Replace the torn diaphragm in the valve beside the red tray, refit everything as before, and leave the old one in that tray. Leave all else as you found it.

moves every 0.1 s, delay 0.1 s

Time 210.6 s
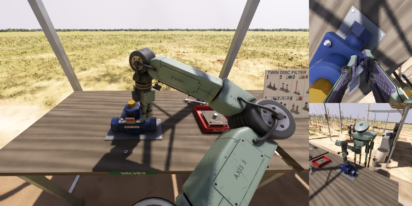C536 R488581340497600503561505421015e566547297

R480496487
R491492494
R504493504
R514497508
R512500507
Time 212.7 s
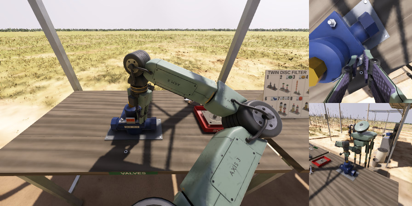C536 R485582337497600503581504441012e565551300

hold
R500500500500511500500
R500500500499529501500
R500500500499533501500
R500500500499520500500
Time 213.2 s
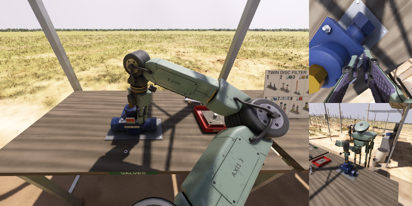C536 R485582338497600503560505420012e565546297

hold
hold
R500500500500501501510
R500500500500501501507
R500500499500500500500
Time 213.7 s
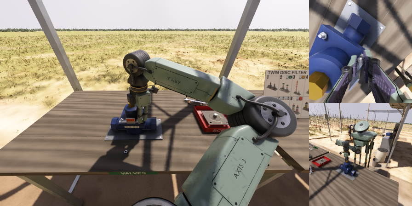C536 R485582338497600503555505417018e565545297

hold
R500498500
R500490500499499500500
R500481499499495499500e494496504
R500475495500482498500
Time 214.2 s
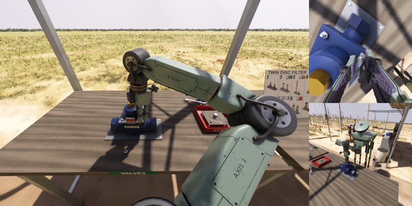C536 R485580337497600502557504418019e565544297

R500476488500467498500
R499487476499457498500e500505504
R497501468499452498500e504506500
R493515466499449498500e505505498
R487524469499447499500e503505500
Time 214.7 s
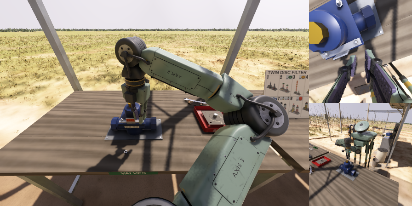C536 R484575325500600501598501479019e564546299

R482530475499445499500e497511510
R478533480499444500500e492514517
R476535485499444500500e488517522
R476536489500445500500e488511518
R479536492500447500500e487516520
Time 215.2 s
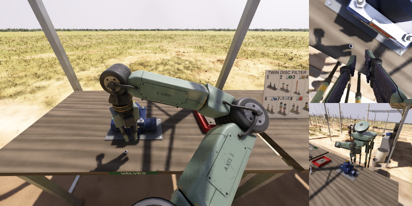C536 R473591316500600500573500569019e560552306

R482535494500449500500e489517518
R488529497500459501500e494512510
R493524498500468501500e497511506
R498512500500483500500
R500505500500493500500
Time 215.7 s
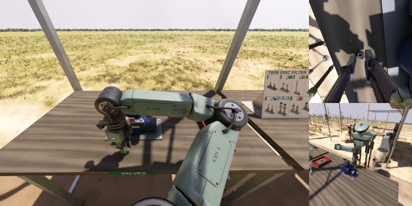C536 R467605314500600500516500599019e556558312

R500500500
hold
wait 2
R501505500500501500505
R501511500
R500514500
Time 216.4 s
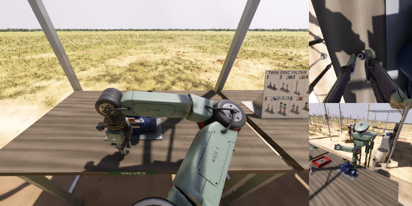C536 R468607314500600500515500599020e557560312

R500512500
R500507500
hold
hold
hold
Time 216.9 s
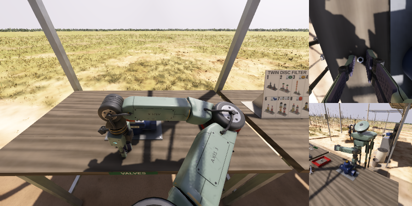C536 R468611314500600500515500599024e557561312

R500500500500500500483
hold
hold
hold
hold
hold
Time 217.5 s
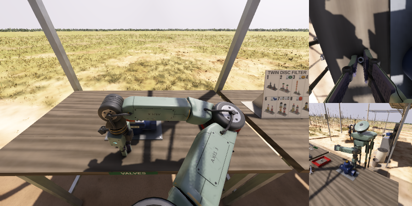C536 R468611314500600500515500599012e557561312

R499494500500498500500
R497482501500493500500
R487470506500483500500
R473461513499469500500e470478515
R460457520500457500500e456476521
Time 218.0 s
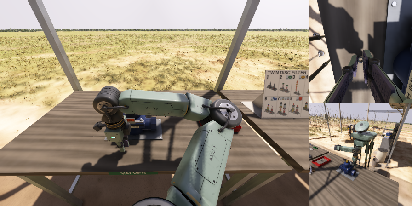C536 R462600316500600500492500600012e551557316

R453456524500451500500e447484526
R453456529500449500500e446483521
R457455536501448500500e449481515
R472456541501450501500e461485508
R490459546501452501500e477486502
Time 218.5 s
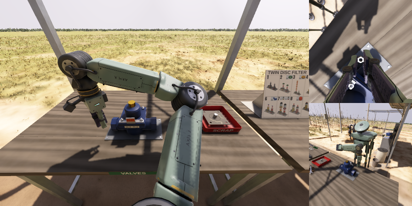C536 R442577332500600499418501557012e526547325

R512467549501453501500e494494499
R532475549501452500500e508502498
R542489546501453500500e520500493
R544504541501456500500e529491486
R537518530501461499500e528498488
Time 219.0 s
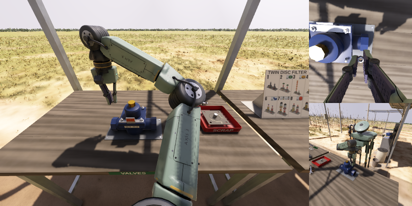C536 R455567355499600499402499479012e530545322

R524528518501467499500e521513497
R511528509501476500500
R504516504501488500500
hold
hold
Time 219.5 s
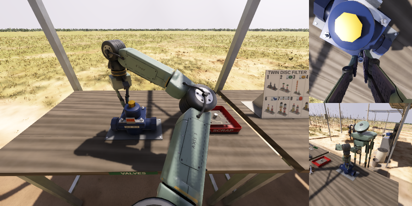C536 R462577360500600500415500447012e536550322

R500500500
R500503500499500500500
R500508500499500499500e501498499
R500513500499500499500e502495497
R500514500499500499500e502495497
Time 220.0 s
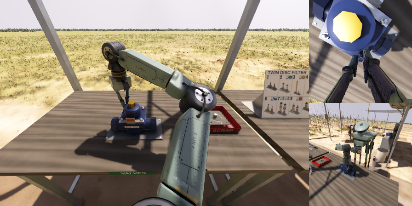C536 R462580360501600499415501447012e537549321

R500511500499511499500e502494496
R500506500499535498500
R500502500500554498500
R500501500501563497500e498488495
R500501500501564497500
